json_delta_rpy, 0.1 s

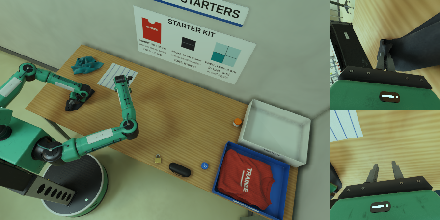R 652 -324 967, 1 1 -100, -3 -100 -1, 40. L 498 84 859, -36 62 -70, 34 -61 -72, 7. Base. Camera -30 -878 2303, 46 15 -88, 37 -93 3

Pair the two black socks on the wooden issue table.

{"left": {"position": {"x": 0.7, "y": -1.4, "z": -2.2}, "rotation": {"roll": 1.2, "pitch": 0.6, "yaw": -0.1}}}
